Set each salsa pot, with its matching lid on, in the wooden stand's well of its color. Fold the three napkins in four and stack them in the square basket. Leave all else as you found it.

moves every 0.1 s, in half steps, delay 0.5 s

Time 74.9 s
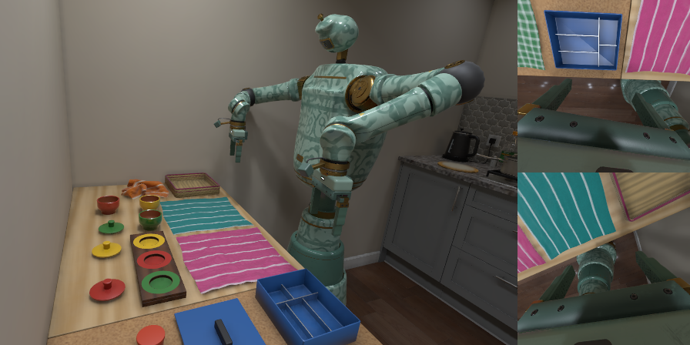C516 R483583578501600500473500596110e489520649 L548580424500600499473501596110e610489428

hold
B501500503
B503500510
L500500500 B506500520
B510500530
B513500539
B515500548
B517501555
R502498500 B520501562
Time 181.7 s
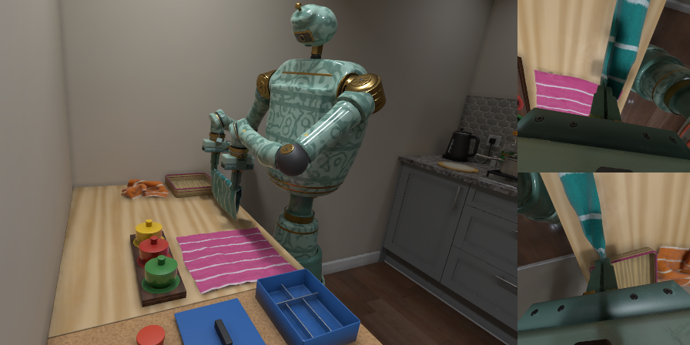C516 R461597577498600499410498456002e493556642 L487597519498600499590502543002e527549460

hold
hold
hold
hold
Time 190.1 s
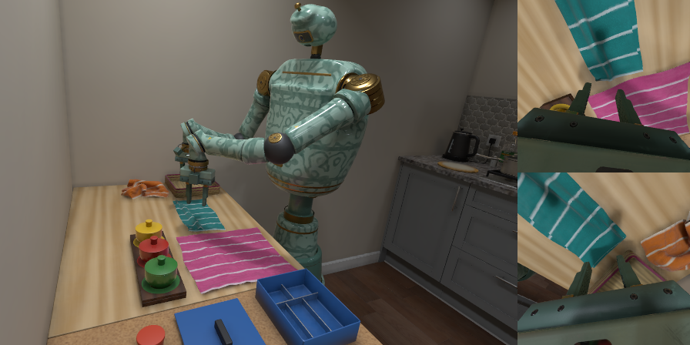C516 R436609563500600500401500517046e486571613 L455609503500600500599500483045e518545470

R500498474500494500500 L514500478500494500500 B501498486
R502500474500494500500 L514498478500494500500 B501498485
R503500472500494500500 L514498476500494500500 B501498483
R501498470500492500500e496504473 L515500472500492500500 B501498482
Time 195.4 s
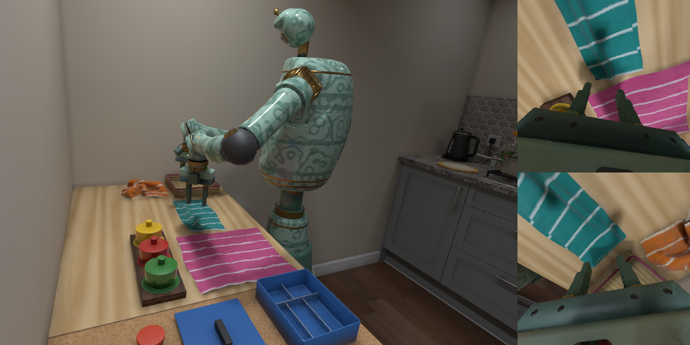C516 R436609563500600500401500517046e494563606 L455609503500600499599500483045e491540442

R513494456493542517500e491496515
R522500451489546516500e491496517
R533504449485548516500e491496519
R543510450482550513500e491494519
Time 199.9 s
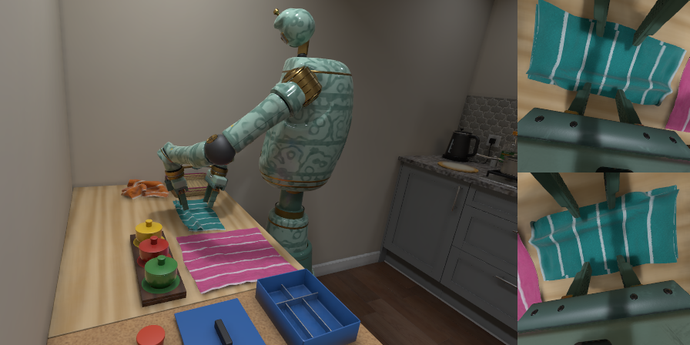C516 R461624540477597489456500590046e492562616 L438624530524597511544500410045e476551476

hold
hold
hold
R500500500 L500502500
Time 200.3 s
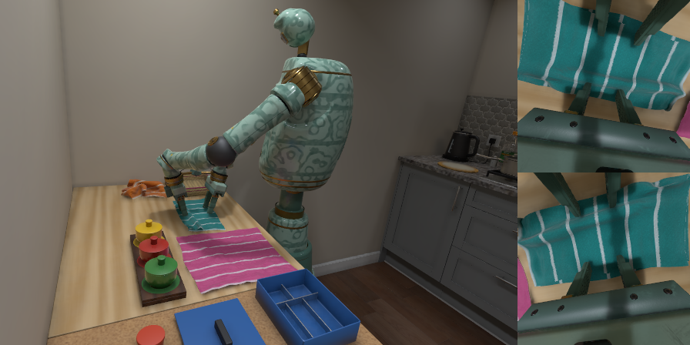C516 R461631540477597489456500590046e493563614 L438631530524597511544500410045e476553480

R500504500 L500504500
R500504500 L500504502
R500504500 L500504500
R500504500 L502504500
R502506498 L502504500
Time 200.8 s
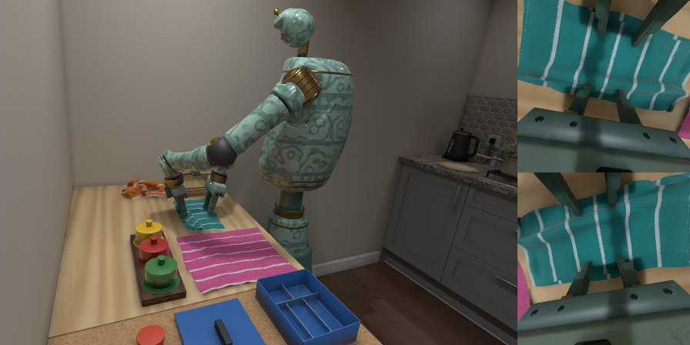C516 R461631540477597489456500590046e493563614 L438631530523597512544501410045e477554479

R502504498 L502506500
R500504500
hold
L500504498
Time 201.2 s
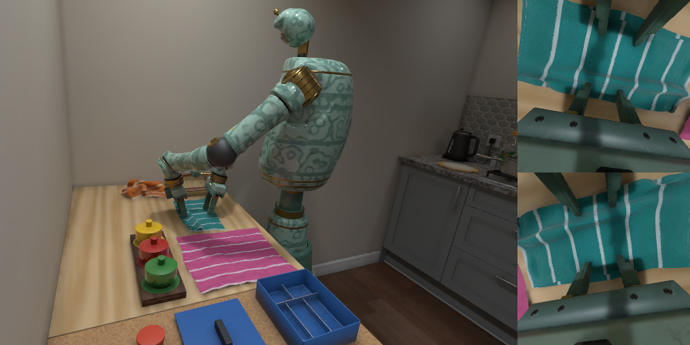C516 R461632540477597489456500590046e494563614 L437632530523597512544501410045e477554480

hold
R500506502
hold
hold
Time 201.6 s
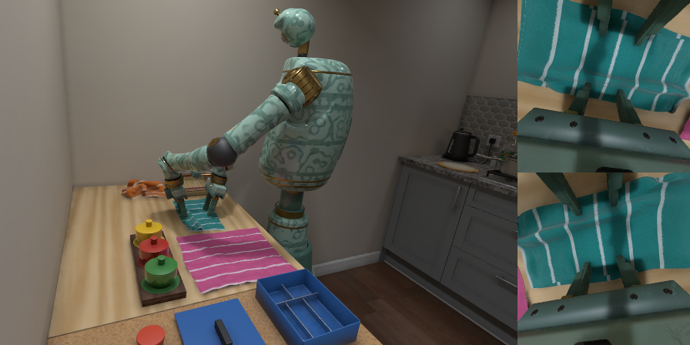C516 R461633540477597488456500590046e494563614 L437632530523597512544500410045e477554480

R500504502500500500494 L502504500500500500496
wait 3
R500504502502500500496 L500504500500500500495
hold
hold
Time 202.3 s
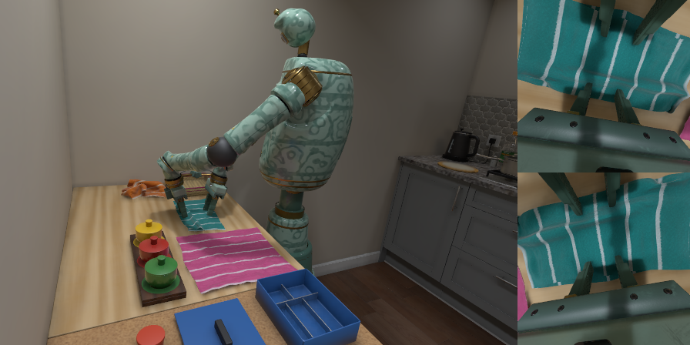C516 R461633540477597488456500590041e494563614 L438632530523597511544500410041e477554480

hold
R500504502500500500495 L502504500502500500495
hold
hold
R500506502
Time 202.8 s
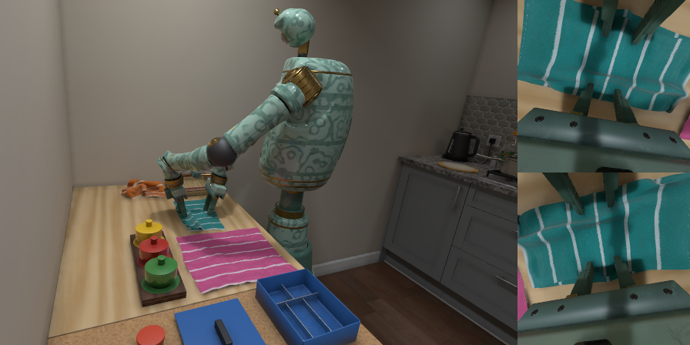C516 R461633540477597489456500590037e494563614 L437632530523597511544500410037e477554481

R500504502500500500495 L500506500500500500495
hold
L502504500
hold
R500506502502502498495 L500504498500500500495
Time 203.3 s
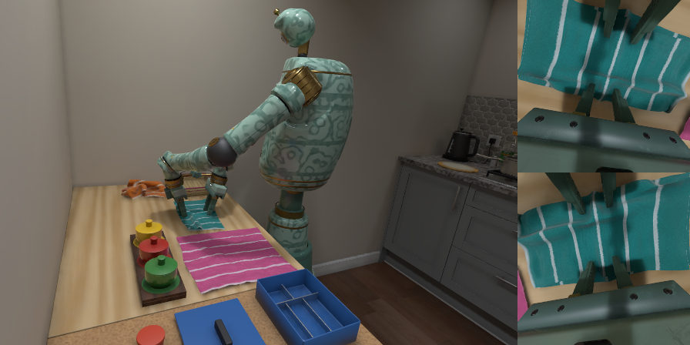C516 R461633540477596488456500590032e494563614 L437632530523597512544500410032e477554480

hold
R500504502500500500500
hold
R500504502500500500496 L502506500500498500495
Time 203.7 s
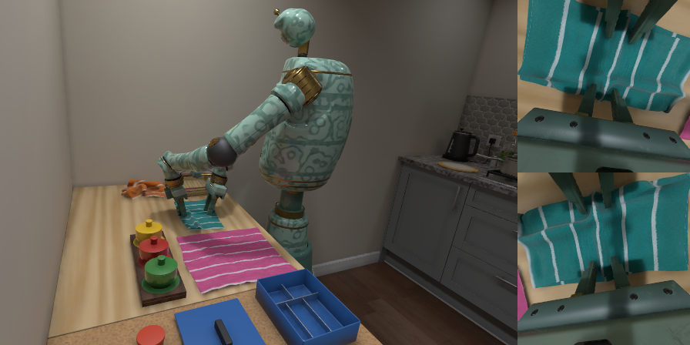C516 R461633540476596488456500590027e494563614 L438632530523597511544500410027e477554480

hold
L502504498
R500506502
R500506502500500500495 L500504498500500498495
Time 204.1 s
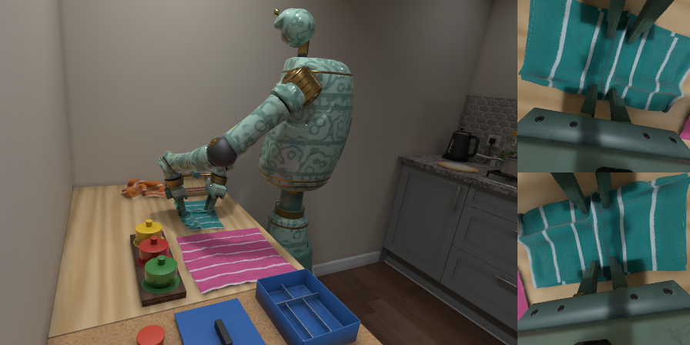C516 R461633540477597488456500590022e494563614 L437632530523597511544500410022e477554480

R500504502
L500506500
hold
R500504500502500500496 L502504498500500500496
hold
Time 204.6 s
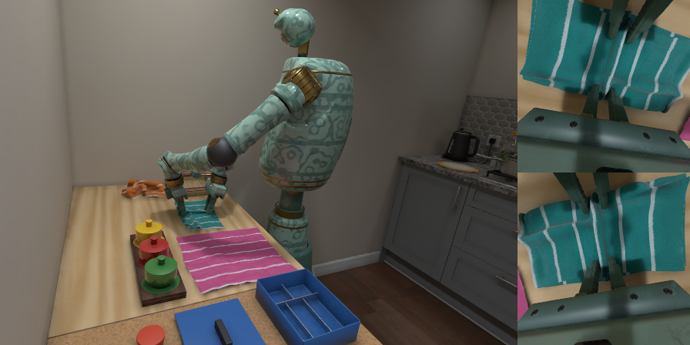C516 R461633540477597488456500590018e494563614 L437632530522597512545500411018e477554480

R500506502
hold
R500504502500500500496 L500506498500500500497
hold
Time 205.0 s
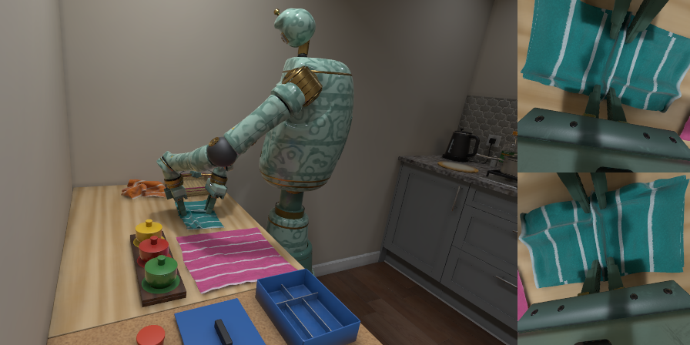C516 R461633540477596488456500590014e494563614 L437632530523597512545500411013e477554481

L502506498500500500505
hold
R500506502500500498495 L500504498498500500495
hold
